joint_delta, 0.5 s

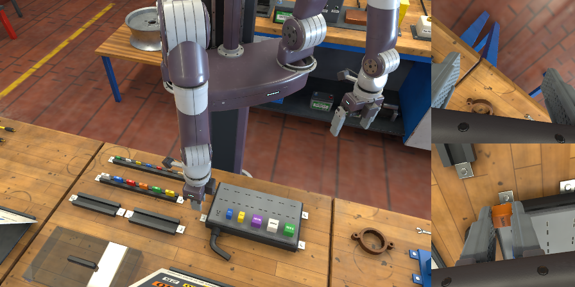R joints 8 28 35 108 -4 10 -60, 367 -233 98, -1 -1 -100, -83 56 0, 22. L joints 14 4 29 124 0 23 -14, 318 252 216, 0 0 -100, 0 100 0, 94. Torso joints 828. Base. Camera 816 -319 855, -64 20 -74, 29 96 0

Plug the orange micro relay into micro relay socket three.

R416530492464536513548478 L501500500500502500497500 B500500500
